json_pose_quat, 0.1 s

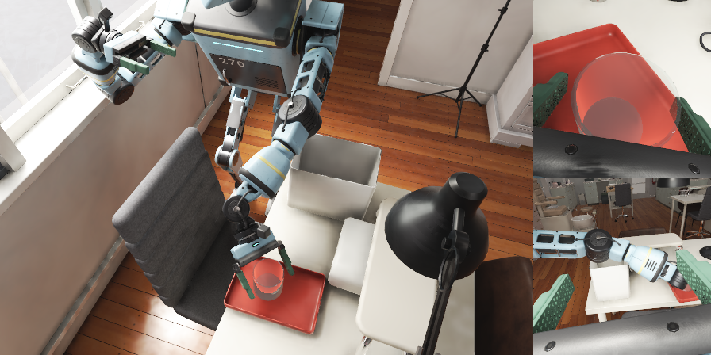R 462 -105 1159, 10 99 -11, 99 -8 15, 110. L 790 305 794, 54 63 -56, 76 -65 -1, 110. Camera 1159 403 1669, -61 -19 -77, -30 95 1
{"right": {"position": [0.462, -0.105, 1.159], "rotation": [0.410, -0.513, -0.541, -0.526], "gripper": 0.110}, "left": {"position": [0.790, 0.305, 0.794], "rotation": [0.199, -0.803, -0.365, -0.427], "gripper": 0.110}}

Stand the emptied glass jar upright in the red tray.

{"right": {"position": [0.461, -0.106, 1.159]}, "left": {"position": [0.782, 0.296, 0.813], "rotation": [0.198, -0.803, -0.366, -0.427]}}
